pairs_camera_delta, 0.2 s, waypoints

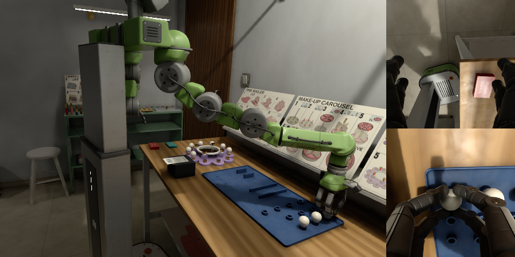R 500 299 886, -4 97 25, -90 8 -44, 4, tips 19 -9 146, 18 11 147, -18 11 146, -18 -10 147. L -410 -44 1653, -4 97 25, 94 -5 34, 126, tips 18 74 147, 18 -74 147, -18 -74 147, -18 74 147. Base. Camera 539, 4 -97 -25

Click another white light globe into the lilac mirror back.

R: position x=+0 y=-1 z=+0 grip=-4 thumb thumb_x=+0 thumb_y=+14 thumb_z=-7 index index_x=+0 index_y=-18 index_z=-9 middle middle_x=+0 middle_y=-21 middle_z=-9 ring ring_x=+0 ring_y=+20 ring_z=-10 | L: position x=+0 y=+0 z=+0 | base forward=+0 left=+0 turn_left=+0.0
